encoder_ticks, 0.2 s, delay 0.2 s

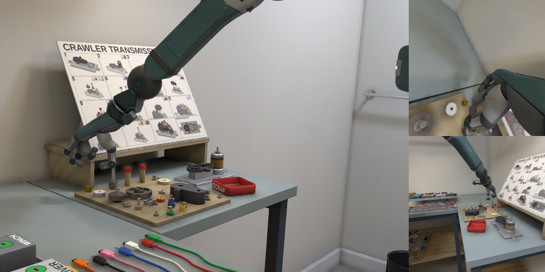R joints -11 80 56 5 -7, 776 153 64, 5 -7 -100, 96 29 2, 24, tips 16 20 107, 16 74 108, 6 44 74. Torso joints 852. Base. Camera 125 1036 336, 39 -91 -17, -92 -40 5
1920,2954,2690,2109,1966,24,16,20,107,16,74,108,6,44,74,852,0,0,2048

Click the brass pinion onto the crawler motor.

1923,3017,2610,2120,1965,24,16,20,107,17,74,108,6,44,74,852,0,0,2048
